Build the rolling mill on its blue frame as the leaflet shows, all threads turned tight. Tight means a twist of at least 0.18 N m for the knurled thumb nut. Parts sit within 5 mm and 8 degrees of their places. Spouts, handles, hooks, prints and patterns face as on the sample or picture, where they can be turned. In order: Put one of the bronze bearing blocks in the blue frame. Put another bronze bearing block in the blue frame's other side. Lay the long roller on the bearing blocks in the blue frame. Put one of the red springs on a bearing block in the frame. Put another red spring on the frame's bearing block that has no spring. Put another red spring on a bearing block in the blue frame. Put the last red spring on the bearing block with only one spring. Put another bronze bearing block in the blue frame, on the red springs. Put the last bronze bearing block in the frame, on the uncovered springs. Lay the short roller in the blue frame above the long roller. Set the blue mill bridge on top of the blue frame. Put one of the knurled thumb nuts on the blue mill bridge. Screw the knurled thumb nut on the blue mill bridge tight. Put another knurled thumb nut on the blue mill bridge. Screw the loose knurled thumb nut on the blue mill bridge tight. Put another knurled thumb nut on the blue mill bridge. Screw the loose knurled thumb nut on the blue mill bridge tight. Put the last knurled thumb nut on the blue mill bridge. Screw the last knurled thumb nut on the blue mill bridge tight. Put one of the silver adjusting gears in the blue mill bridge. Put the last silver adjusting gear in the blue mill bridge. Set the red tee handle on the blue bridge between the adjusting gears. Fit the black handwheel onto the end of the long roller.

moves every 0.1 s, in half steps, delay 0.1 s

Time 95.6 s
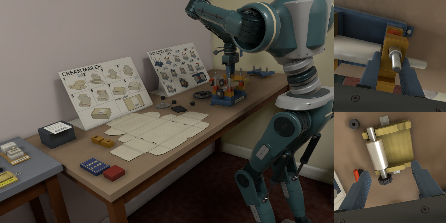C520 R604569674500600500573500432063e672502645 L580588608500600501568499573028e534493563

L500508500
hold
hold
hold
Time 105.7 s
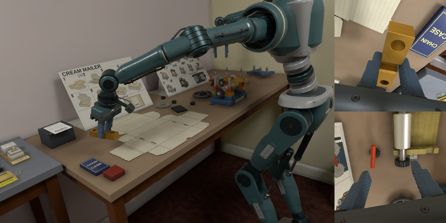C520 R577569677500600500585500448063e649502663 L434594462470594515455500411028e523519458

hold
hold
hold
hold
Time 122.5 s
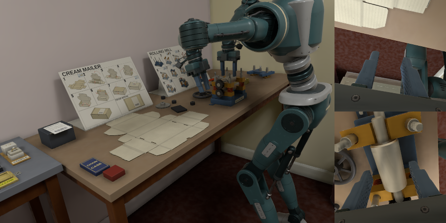C520 R574579594499600500572501431058e618495648 L532579529521596482568499574035e518514465

R546448564500530500500 L451520604515498518500
R553478575500536498500 L449520605515498518500e471490581
R557502583500538498500 L447518607515498518500e476490584
R557512583500538500500 L449518607515498518500
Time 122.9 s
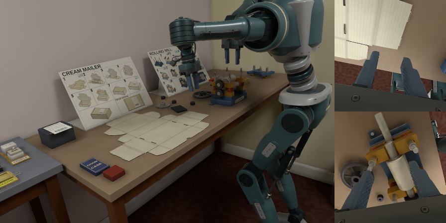C520 R583567606499600500556501417058e635488655 L522583550510599491567500574035e511512482

R556516581502538500500 L451518604515498518500
R556516581502538498500 L449518605515498518500
R556516581500538498500 L449518605517498518500
R556516581500538500500 L449518605517496518500e501508577
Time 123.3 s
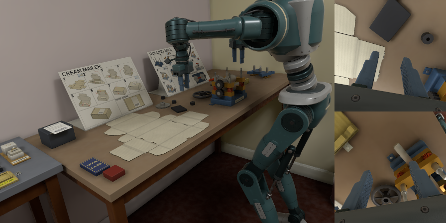C520 R595570624499600501531501405058e656492661 L511587573497600501566501575035e508513500

R556514581502538500500e595524500 L447516607515496518500e502508581
R556514581500538498500e589524497 L447514607515498518500e508512582
R554514581500536500500e586538495 L449516605515498518500
R558520580500536498500e581548490 L448520603515498518500
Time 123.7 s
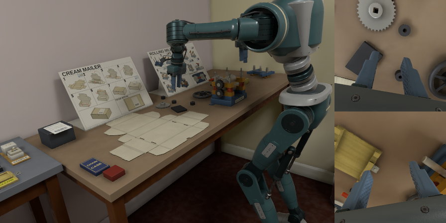C520 R609573643499600500500500400058e681501662 L499591598484598513564500577035e509516521

R557516583502538500500e572542483 L447516607517498518500
R554514581502538500500e568544482 L448516603515498518500
R556514581500538500500 L454524590512498516500
R556516581500538498500 L462532574512498514500
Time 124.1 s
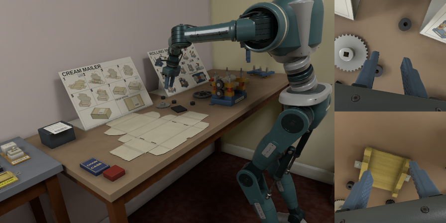C520 R619577658499600500476500403058e693508659 L490594618473594521563500578035e514521535

R554516581502538498500 L476536544
R554514581502538500500 L488530516
R556514579500538500500 L494518503
R556514581500538500500 L498508500500500502500
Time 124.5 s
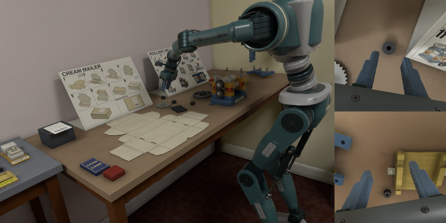C520 R631580676500600500449500414058e703513655 L485601628468591526562500578035e520527545

R556516581502538500500
R554516581502538500500 L500500498
R556516581500538500500
R554516581500536500500
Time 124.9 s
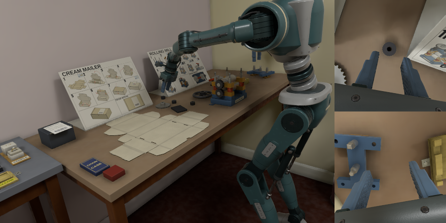C520 R645584695500600500425500434058e706515653 L485602628467591526562500578035e520528545

R549524572502532500500
R539532557502526500500
R523536535502516498500
R508532515
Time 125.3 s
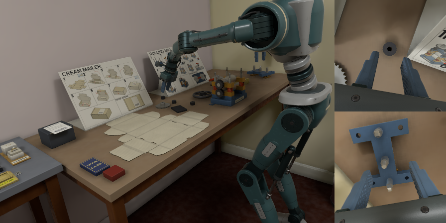C520 R654588708500600500413500451058e704516654 L485602628467591526562500578035e520528545

R500518502500502500500
hold
hold
hold
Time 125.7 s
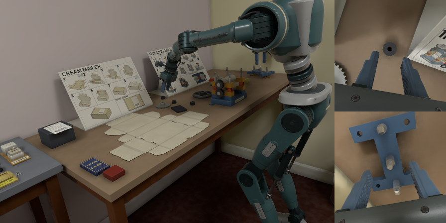C520 R655593709500600500411500454058e702516655 L485602628467591526562500578035e520528545

hold
hold
R500498500
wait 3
R500510500
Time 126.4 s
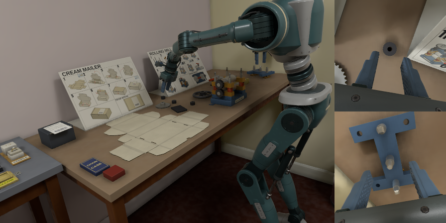C520 R655592709500600500411500454058e702516655 L485602628467591526562500578035e520528545

R500524500
R500544500
R500556502
R500560502
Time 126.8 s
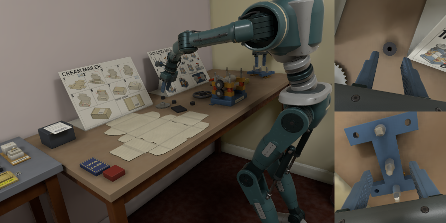C520 R655601710500600500411500454058e700517657 L485602628467591526562500578035e520528545

R500554500
R502542500
R500526500
R500514500
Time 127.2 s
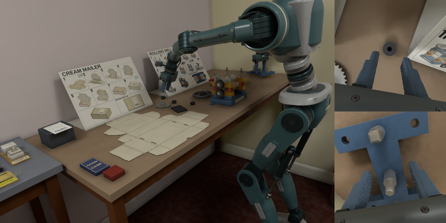C520 R655609710500600500411500453058e697519658 L485602628467591526562500578035e520528545

hold
hold
R500498500500500500460
R500500500500500500460
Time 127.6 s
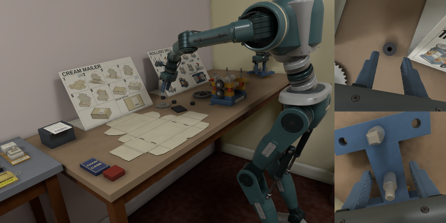C520 R655610710500600500411500454055e696519658 L485602628467591526562500578035e520528545

R500500500500500500460
R500500500500500500460
R500500500500500500490
R500500500500500500490
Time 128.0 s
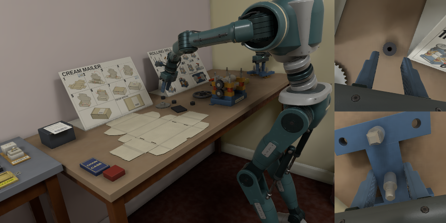C520 R655610710500600500411500454041e696519658 L485602628467591526562500578035e520528545

R500500500500500500490
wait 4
R500486500
R498470498
R493438491500496500500
R481412481502488502500
R468406458502478502500
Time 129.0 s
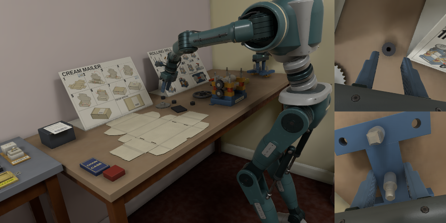C520 R655606709501600499412500453041e699518657 L485602629467591526562500578035e520528545

R455424440500468502500
R447444431500464500500
R449458427500462500500
R447462427500462502500
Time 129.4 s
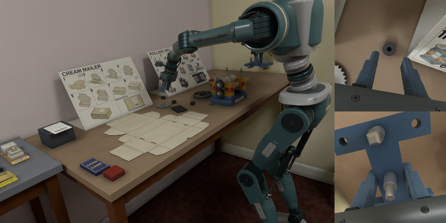C520 R647592698500600500424500435041e704517654 L485602628467591526562500578035e520528545

R449464427500462502500
R447462427500462500500
R449462427500462500500
R447462427500462500500
